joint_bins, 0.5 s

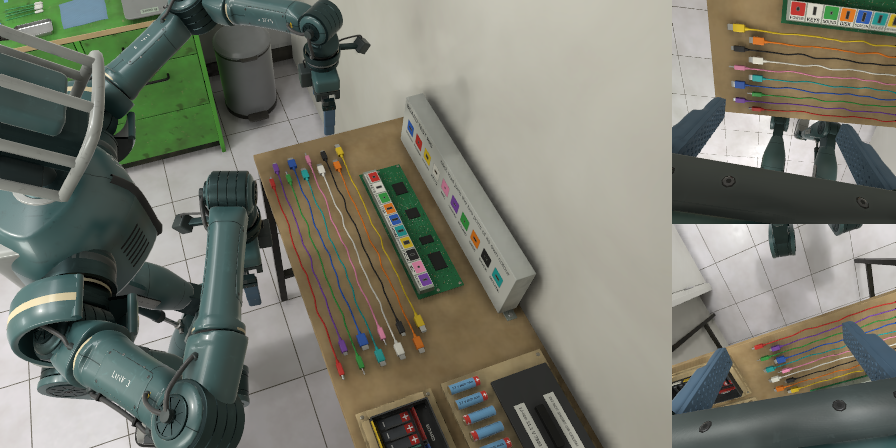R joints 123 46 -90 122 -58 97 -101, 319 -150 283, 0 0 -100, 0 100 0, 110. L joints 114 35 -96 79 -72 102 -136, 516 200 281, 0 0 -100, 0 -100 0, 110. Torso joints 343. Base. Camera 362 -648 1112, 12 55 -82, 98 -21 0

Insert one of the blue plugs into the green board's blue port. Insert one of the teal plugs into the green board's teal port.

128 128 128 128 128 128 128 255 128 128 128 128 128 128 128 255 128 183 65 140
